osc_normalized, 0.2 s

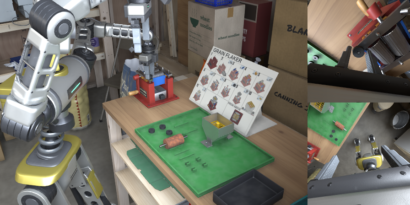R 339 39 506, 0 0 -100, 0 -100 0, 110. L 242 562 163, 0 0 -100, 30 95 0, 37. Base. Camera 564 -904 817, -18 86 -48, 98 18 -5

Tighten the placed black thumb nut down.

[0.000, 0.000, 0.000, 0.000, 0.000, 0.000, -1.00, 0.000, 0.000, 0.000, 0.002, -0.003, 0.221, 0.33, 0.000, 0.000, 0.000]
